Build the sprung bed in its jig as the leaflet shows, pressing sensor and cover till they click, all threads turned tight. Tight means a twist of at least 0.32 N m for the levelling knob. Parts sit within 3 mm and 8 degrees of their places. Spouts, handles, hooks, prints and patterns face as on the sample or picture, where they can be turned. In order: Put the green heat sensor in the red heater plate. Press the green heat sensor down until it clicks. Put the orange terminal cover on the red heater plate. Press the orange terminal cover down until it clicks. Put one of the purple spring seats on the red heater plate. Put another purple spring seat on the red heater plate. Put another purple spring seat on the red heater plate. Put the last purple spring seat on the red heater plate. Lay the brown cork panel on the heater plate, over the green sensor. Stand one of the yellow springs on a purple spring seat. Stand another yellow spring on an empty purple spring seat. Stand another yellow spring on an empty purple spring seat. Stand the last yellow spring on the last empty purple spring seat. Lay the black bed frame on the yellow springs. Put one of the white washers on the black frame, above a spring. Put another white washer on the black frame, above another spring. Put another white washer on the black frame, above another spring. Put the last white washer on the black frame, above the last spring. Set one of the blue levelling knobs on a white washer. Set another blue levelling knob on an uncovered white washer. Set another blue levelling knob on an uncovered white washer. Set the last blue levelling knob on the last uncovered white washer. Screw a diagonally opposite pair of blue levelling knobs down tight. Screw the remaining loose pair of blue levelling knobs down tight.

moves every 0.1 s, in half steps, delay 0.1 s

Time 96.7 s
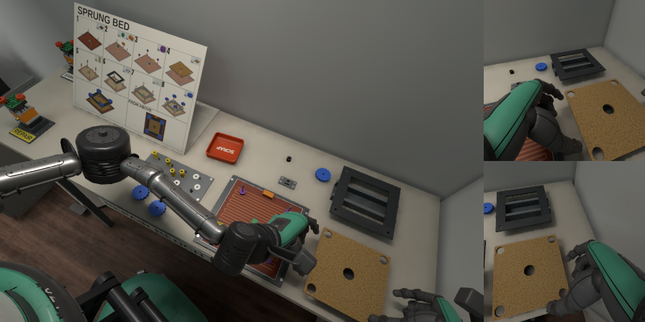C556 R577635264450583525581534549055t515499625i515594626m506543574r490540566l479539560e531586170 L544639291552582476456501410055t515501625i515405625m506457574r490460566l478461560e438610327

R497526500 L506526495e509486497
R496526501 L509524495e507490496
R494516503 L507514496
R490506504 L507506496
R490502504 L507502496
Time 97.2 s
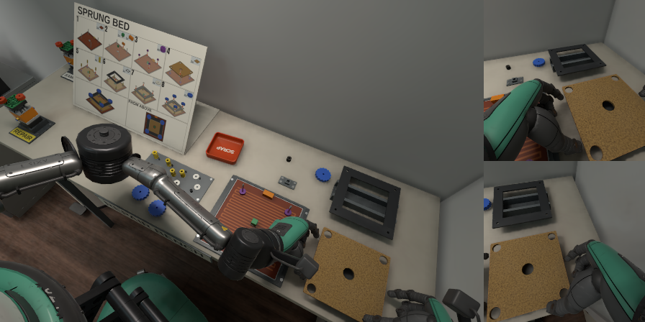C556 R576640265450583525581534549055t515499625i515594626m506543574r490540566l479539560e531586170 L546643290552582476457501410055t515501625i515405625m506457574r490460566l478461560e439608327

R494500503
hold
Ri501498500 Li501501500
hold
R497496500 L501496499t501500499
R497484500i502497501 L501484499t502500499
R499470501 L500470500
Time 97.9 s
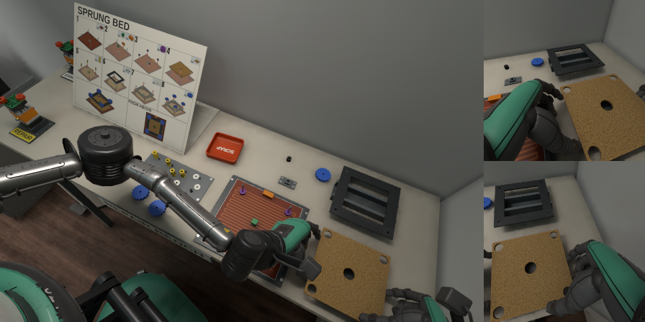C556 R575640265450583525581534548055t515499625i514596625m506543574r490540566l479539560e531586170 L547644289552582476457500410055t514501624i515406625m506457574r490460566l478461560e440608326

R493456504i502496501 L496456501t502499500e502470511
R486450508 L487450507i501501501e498464518
R464458520 L467458517e480476532
R442476532i501496501 L445474529i501501501
R428488543 L431488540
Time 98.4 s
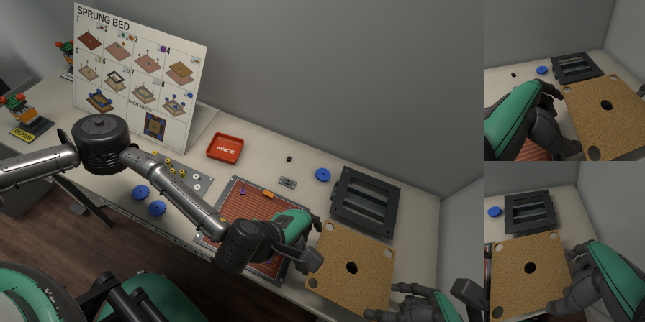C556 R572630267450583525581534548055t515499625i515595625m506543574r490540566l479539560e531585169 L544634291552582476457501410055t514501624i515405626m506457574r490460566l478461560e439603330

R420494546i501496501 L423494544t502500501
R418500546 L422498545e429500552
R418500546 L420498544i501501500e426496550
R418500546 L422498542t502498501i501499500e420498544
R419500548i501495501 L420500544t501493501i500504501m500500499r500500499l501500499e418500538
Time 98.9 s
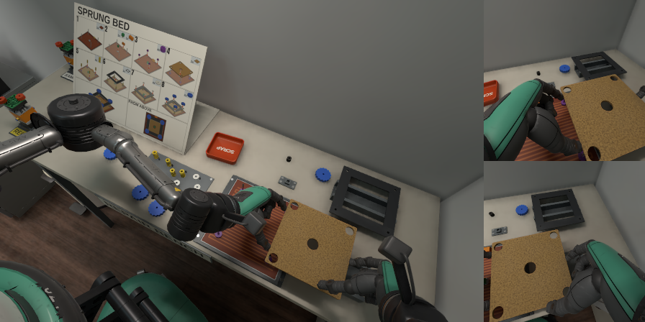C556 R552628278451583525581534548055t515499625i515595625m506543574r490540566l479539560e532585171 L524632302552582476457501410055t514501624i515406626m506457574r490460566l478461560e421603344

R419498548i502495501 L420500544t501492501i500506501m500500497r500500497l501500497e412496535
R418500546500500503500 L422502542e410496529
R425500542 L428500540t502495500m500500497r500500497l501500497
R435504536 L438502533m500500497r500500497l501499497
R455516525i501495500 L458514522i501502500m500500497
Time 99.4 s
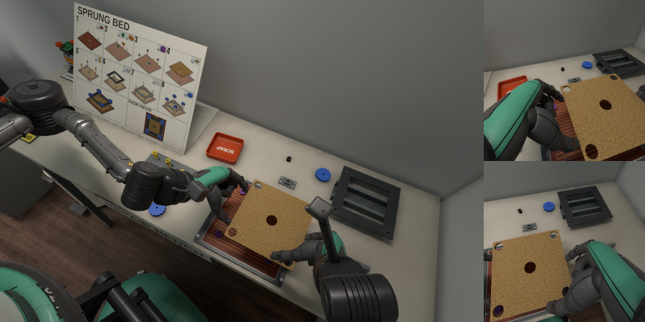C556 R531628290450583525581534548055t515499625i515595626m506543574r490540566l479539560e536587179 L503632314552582476457501410047t512495625i514410626m506457571r490460563l479461557e398603352

R475526515 L478526512t503498500m500500497r500500497l500499498
R490534507 L493534504t503500500i501501500m500500497r500499498
R496538501 L500536500t503502500i501500500m500499499
R497534500 L501532499t503502500i501499499m500500501r500499501l500500501
R497528500i501496501 L500526497t503502500i501498499m500500503r500499502l500500502e501506499
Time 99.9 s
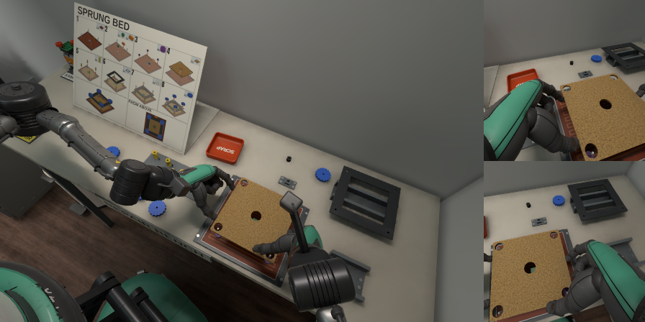C556 R525635293450583525581534548054t515499625i515594625m506543574r490540566l479539560e538589183 L497639318552582476457501410048t512496625i515410626m506456566r490460559l479460554e390605352

R499516501e501494501 L500516497t503502500m500500503r500500503
R499508501e501492501 L501506499i500498500m500500503l500500502
Ri502496501e500498500 Lr500500502
Li500498500m500500502l501501502
R499500499 Lr500500501
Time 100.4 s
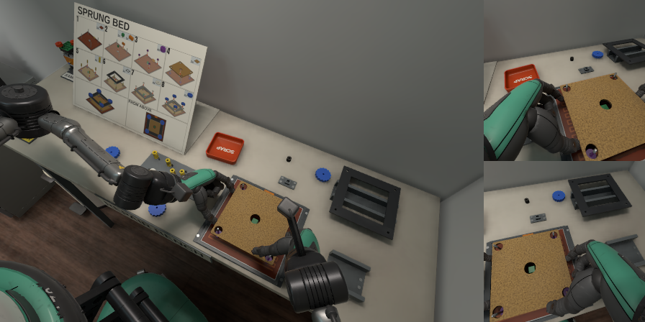C556 R525639294450583525581534548055t515499625i515594625m506543574r490540566l479539560e538589183 L497643318552582476457501410050t513497624i514409625m506456570r490459562l478460556e389606352

R499502499500498500500 Lr500500501
R499504499 L502504496t502502500m500500501
R499510499 L500508494500498500500
R499514499500498500500i501496501 L500512494r500500501l500500501
R499514501 L499514496
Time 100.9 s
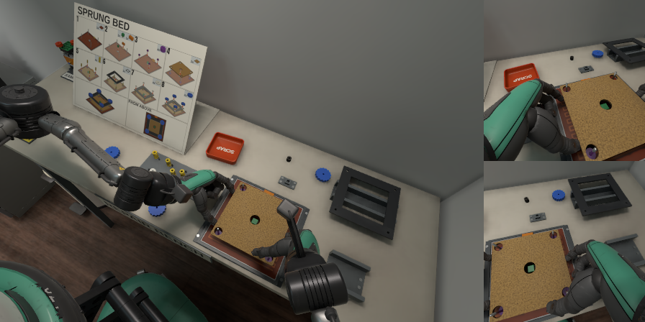C556 R525640293450583525581534548055t515499625i515594625m506543574r490540566l479539560e538589183 L497644317552582476457501410051t513498624i514409625m506456572r490459564l479461558e390607352

R499510501 L500510497i501498500
hold
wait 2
R500502500 L501500499
L503502500500502500500
R500504500
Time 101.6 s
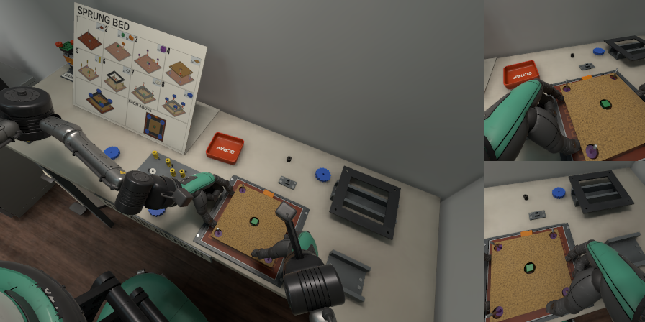C556 R525642293450583525581534548055t515499625i515594626m506543574r490540566l479539560e538590183 L497646317552582476458501409051t513498624i514408625m506456572r490459565l479461559e389608352

R499504501
R499504501 L501500499
R497504500i500497500
R497504500 L500502497
R500504500i501497500
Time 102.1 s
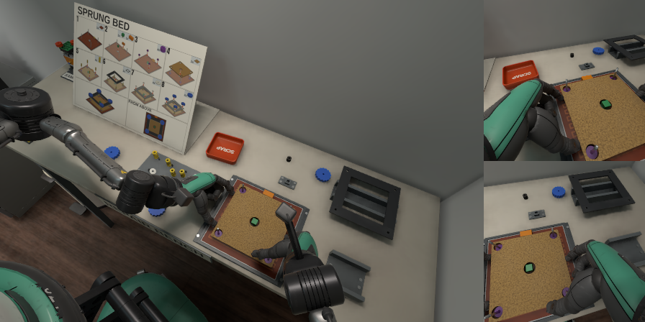C556 R525643293450583525581534548054t515499625i515594626m506543574r490540566l479539560e538590183 L497646317552582476457501410051t513498624i514408625m506456572r490459565l479461559e389608352

R500504500 L501502499
R500504500t500498500i501500501 Lm500500501
R501504499i501501501 L497500500t502502500i500498500
R507502496t500498500 L493500501t502504500i500497500m500500501r500500501l500500501
R510502496i501501500 L491500503t502504500i501496500m500500501
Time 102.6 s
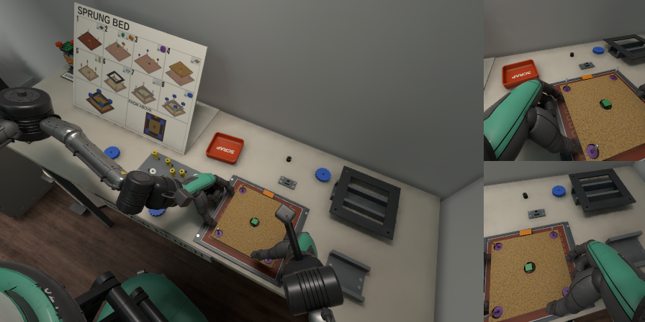C556 R525643293450583525581534549056t515498624i515594626m506543574r490540566l479539560e538590183 L497647317552582476457501410052t513499624i515407625m506456573r490459565l479461559e389608352

R512502495 L493500504t501503500m500500501
Ri500503500 L496498504i500499500
Ri499504499
hold
Ri499504499 L500500500
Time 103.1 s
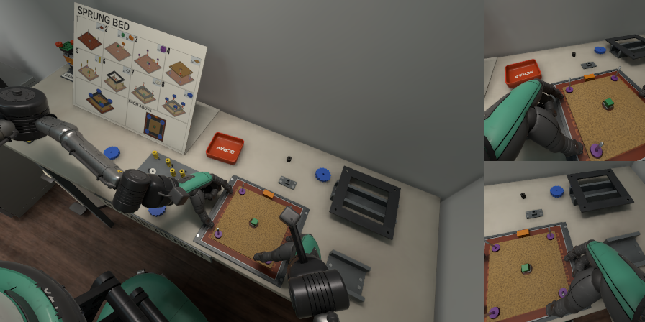C556 R527643292450583525580534549057t515497624i516594626m506543574r490540566l479539560e537590182 L495646318552582476457501410058t515503624i515403625m506456574r490459566l479461559e387608352

Ri498504499
hold
R503500500i498505499 L500498500
R503488500 L500480500
R506472500499500499500 L496464504501502501500t500497500i500502500
R520460506497496491500i500499500 L477468522504514507500t500493499i500508497
R536460513492490483500 L456482538508524514500t500490494i500511491e437454509
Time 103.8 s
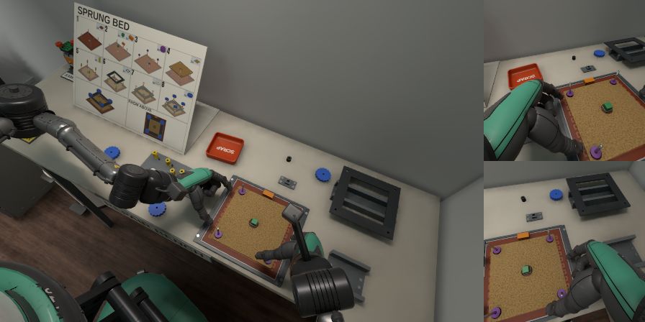C556 R528640292451584524581533549060t515497624i514600625m506543574r490540566l479539560e537589182 L494642318551583476455501411056t515501624i515405625m506456574r490459566l479461559e387606352

R552466520491488476500i501498500 L444492549511530517500t499488488i500512486
R560472524490486471500 L443498550512532519500t500488484i501511486
R563476524488486470500 L443502550513534517500t501490488i502511491
R563476521488488470500 L444502549515534516500t502488493i502510496
R562476519490488468500 L442502549516532518500i501506499
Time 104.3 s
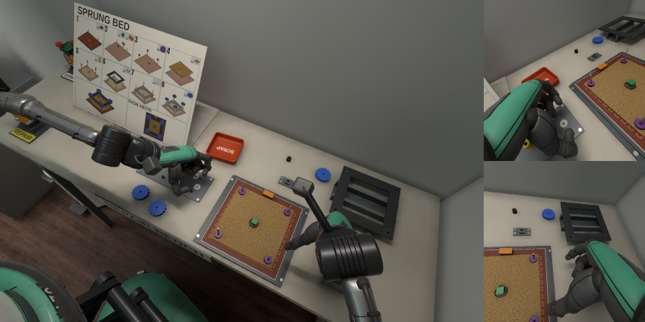C556 R543632297470595511581519556059t515497624i515597625m506543574r490540566l479539560e540588190 L479641331530592474432502427027t516483608i516426608m506456574r490459566l479461559e368596352

R560476521490490468500e509488536 L442502549518532516500t500496499i500505500
R557478521491492470500e506486530 L442502549516534515500i500504500
R552482518494492473500 L442502549518534513500
R538486511495494480500 L442500546519532512500t500498500i500502500
R525494507496498487500 L440504544521532511500t501496500
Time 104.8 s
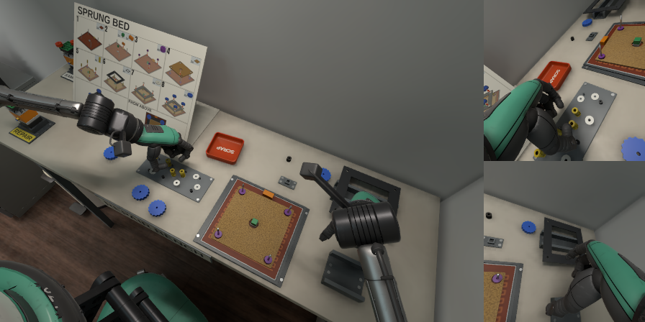C556 R559627302495600502578503562059t515497624i515597625m506543574r490540566l479539560e542586199 L463642345511598484413501450017t516477606i517433608m506456574r490459566l479461559e353590347

R513494505499500493500 L443502545522532509500t501500500i500502500
L447502543519530509500t501498499i501504498m500500498r500500498l500500499
L458502534514524506500t500501500i500501500m500500501r500501500l501500500
L471502522511516503500t500497499i500502499m500500499l500500499
L485502511507508502500t500498501i500498501m500500501l500500501
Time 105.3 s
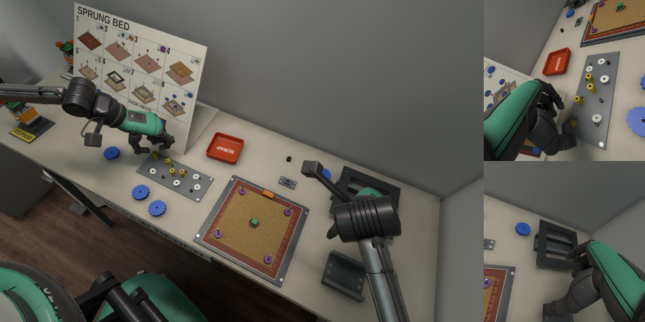C556 R562626303499600501578500563059t515497624i515597625m506543574r490540566l479539560e543586201 L449643356502600499404501473013t517474606i518435607m506457574r491460565l479461559e342588341

hold
hold
hold
hold
L499512499500502500500
L500526500499502501500
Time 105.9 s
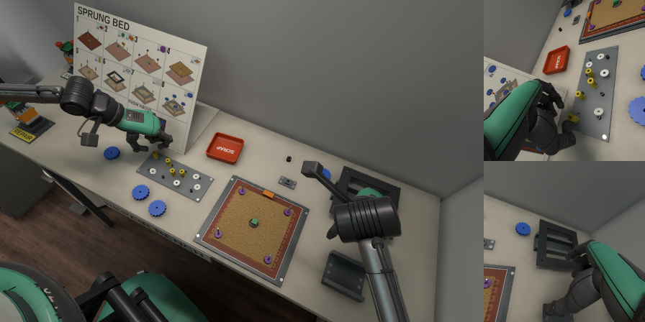C556 R562626303499600501578500563059t515497624i515597625m506543574r490540566l479539560e543586200 L448643357501600501403501475012t517472607i518434608m506457574r491460566l479461560e341587340

L499530501
L500524500
L500514500
hold
L499500499
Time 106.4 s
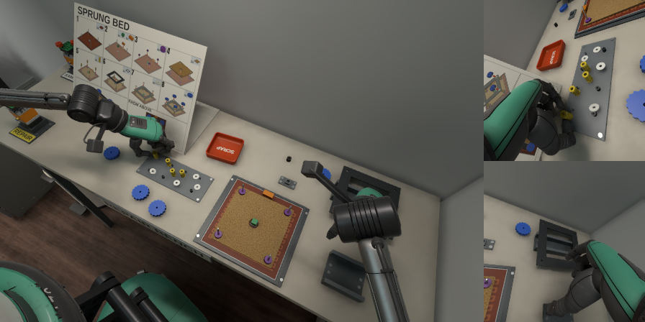C556 R562626303499600501578500563059t515497624i515597625m506543574r490540566l479539560e543586200 L448649357500600500403500476012t517472607i518434608m506457574r491460566l479461560e342588341

Lt500497500i500503500
Lt500495500i500505500
Li500505500
Li500505500
Li500505500
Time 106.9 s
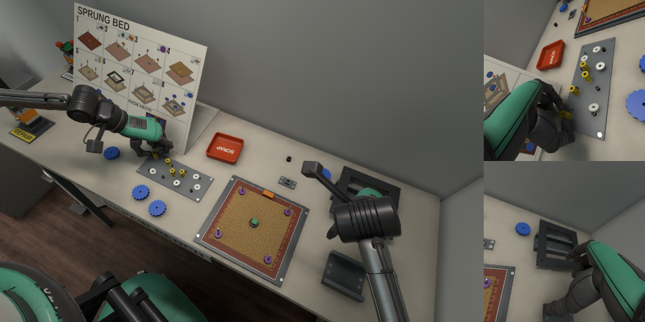C556 R562626303499600501578500563059t515497624i515597625m506543574r490540566l479539560e543586200 L448649357500600500403500476005t517468607i518438608m506457574r491460566l479461560e342588340

Lt500499500i501505500
Lt500498500i501506500
Lt500501499i500501499
Lt501498498i500502498m500500498r500499499l500500498
Lm500500497r500500497
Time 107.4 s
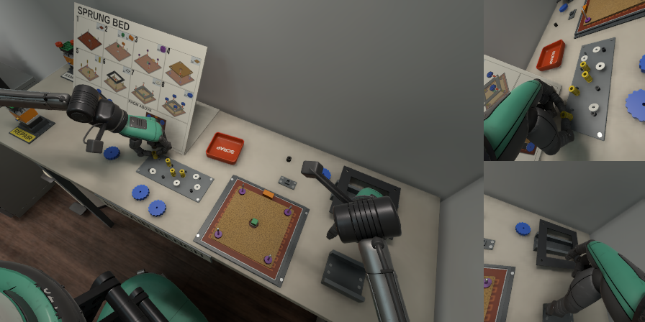C556 R562626303499600501578500563059t515497624i515597625m506543574r490540566l479539560e543586200 L448649357500600500403500476003t517468607i518443608m506457574r491460566l479461560e342588340

Lt501496499i501503499m500500497l501500497
Lt500497499m500500497r500500497
Lm500500497r500500497l501499498
Li500504499m500500497l500500498
Li500504498m500500497r499499498l500499498
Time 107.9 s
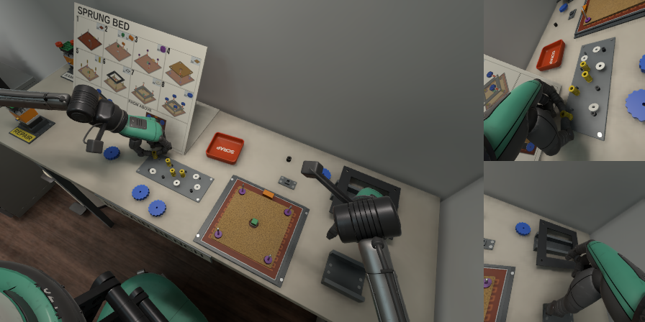C556 R562626303499600501578500563059t515497624i515597625m506543574r490540566l479539560e543586200 L448649357500600500403500476001t517466606i519443608m506456569r491460561l479460556e342588340

L500496500
L500482500
L504466499
L526454487
L552454477
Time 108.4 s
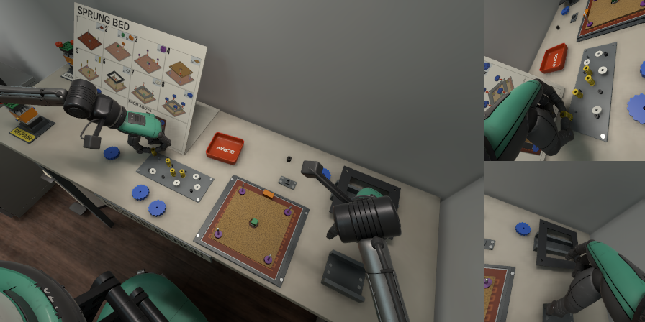C556 R562626303499600501578500563059t515497624i515597625m506543574r490540566l479539560e543586200 L449644356500600500403500476001t517466606i518444608m506456566r490459560l479460554e341588340

R501500499 L576468468500500497500e562500541
L592484461e582500547
L598492458
L598494458501500499500
L598492458502500496500
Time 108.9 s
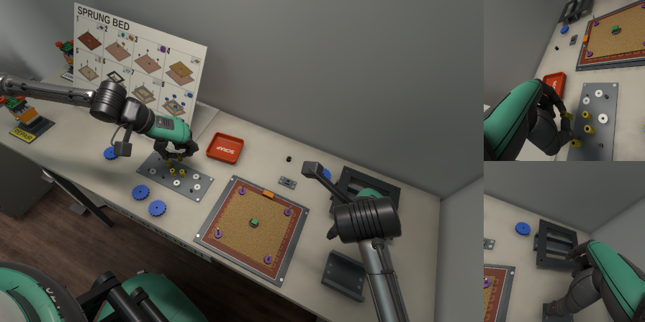C556 R562626302499600501578500563059t515497624i515597625m506543574r490540566l479539560e543587200 L471638347502600500403501476001t517466606i518444608m506456566r490459560l479460554e360588351

L596494457502500496500
L596494457502500496500
L596492457502500496500e600500505
L592492461502500496500e596496498
L582492465502500496500e585498492
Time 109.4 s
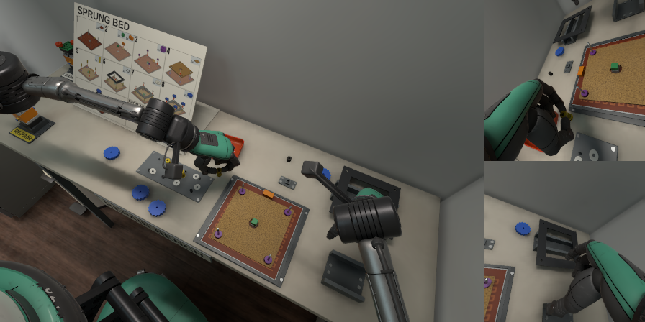C556 R562626302499600501578500563059t515497624i515597625m506543574r490540566l479539560e543586200 L497636335504600501403504476001t517466606i518444608m506456566r490459560l479460554e387590355

L562498473e563502491
L540496482
L520498492
hold
L500500500500500497500
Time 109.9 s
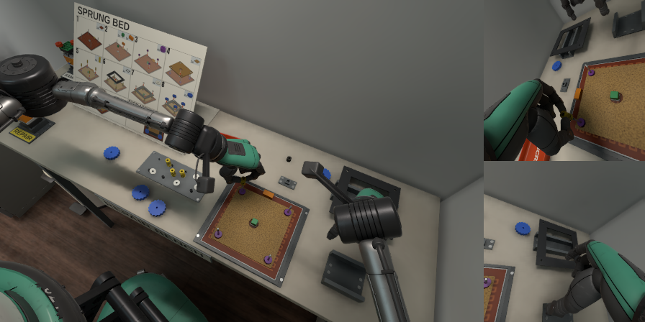C556 R562626302499600501578500563059t515497624i515597625m506543574r490540566l479539560e543586200 L509636330505600501403505476001t517466606i518444608m506456566r490459560l479460554e403590353

L497500500
hold
hold
L500502500
L500506500
L500508500
